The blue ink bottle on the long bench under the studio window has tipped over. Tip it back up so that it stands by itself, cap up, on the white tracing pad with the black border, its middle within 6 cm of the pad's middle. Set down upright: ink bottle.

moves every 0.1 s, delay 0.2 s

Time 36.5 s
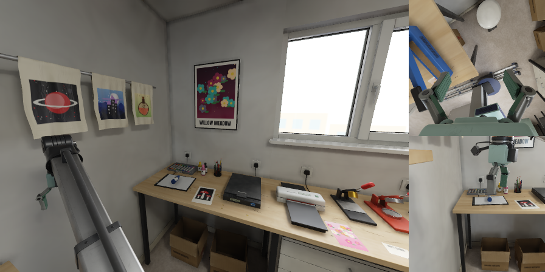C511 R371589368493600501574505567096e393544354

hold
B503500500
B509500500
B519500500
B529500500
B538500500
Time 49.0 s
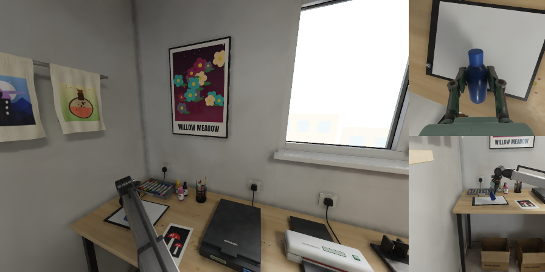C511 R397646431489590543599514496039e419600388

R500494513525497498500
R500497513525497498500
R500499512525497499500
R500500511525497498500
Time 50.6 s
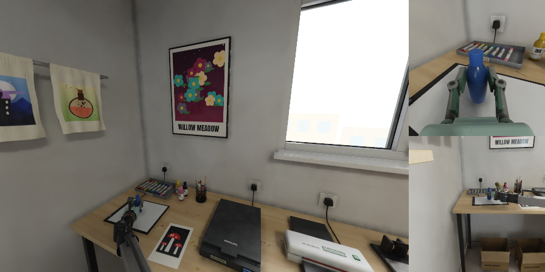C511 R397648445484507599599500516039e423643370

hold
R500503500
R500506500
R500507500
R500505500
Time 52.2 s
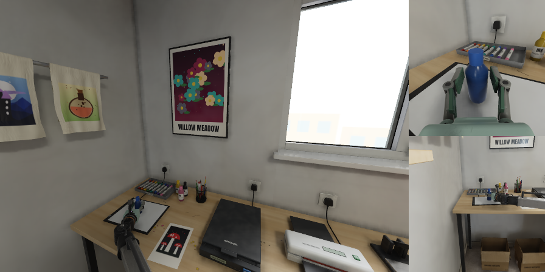C511 R397650445484505599599500516061e424647370

R501498497498500500531
R502495491494500499500
R503490483488501498500
R504485476482501497500
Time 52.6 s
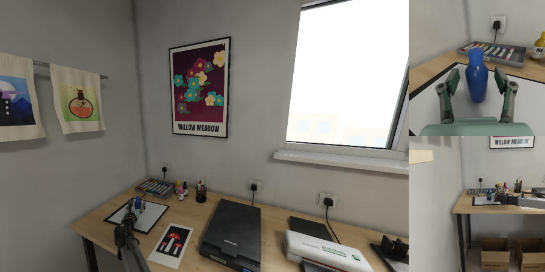C511 R397650445484506599599500516075e424646370

R504481472478500496500
R504478470476499496500
R504476470475499496500
R503474470475500496500
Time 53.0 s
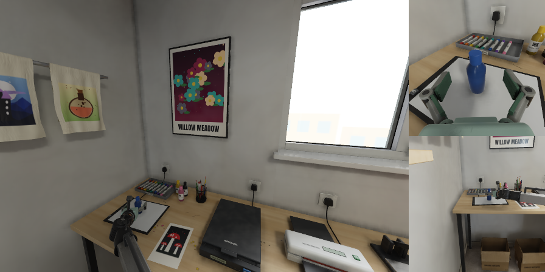C511 R399646438485522596599500515096e424634365

R503473472475500496500
R503472473475500496500
R503472476477499497500
R502474479479499497500
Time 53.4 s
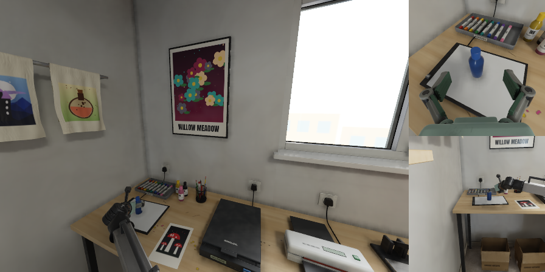C511 R400638429487549586599500515096e425614362

R502481485484499498500
R501489491
R501495497496500499500
R500499499
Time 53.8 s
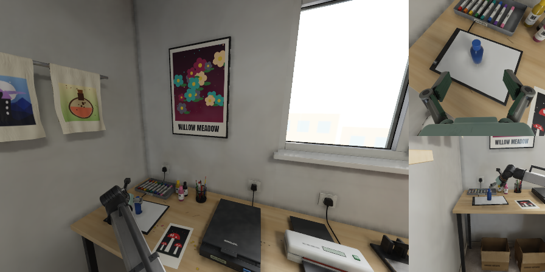C511 R401629421488568572599500516096e425597363

hold
hold
hold
hold
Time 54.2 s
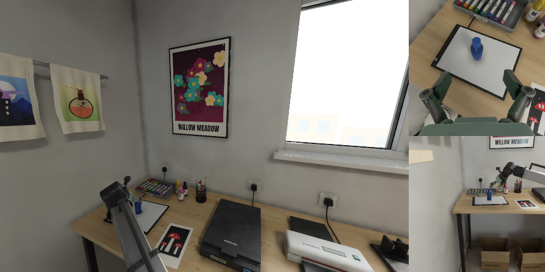C511 R401628420489571570599500516096e425594364

hold
hold
hold
hold
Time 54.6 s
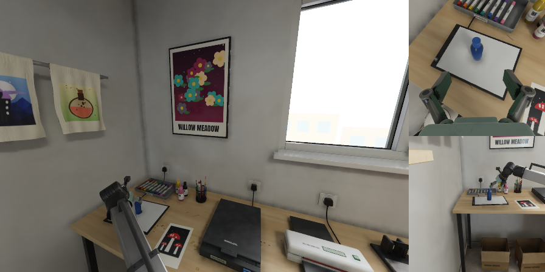C511 R401628420489571570599500516096e424594364

hold
hold
hold
hold
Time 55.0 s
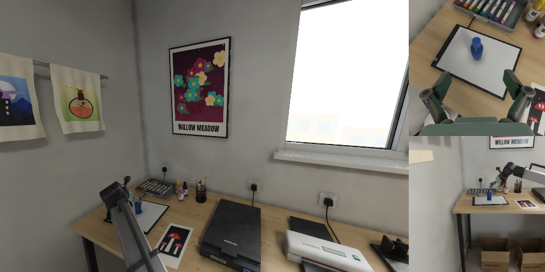C511 R401628420489571570599500516096e424594364

done
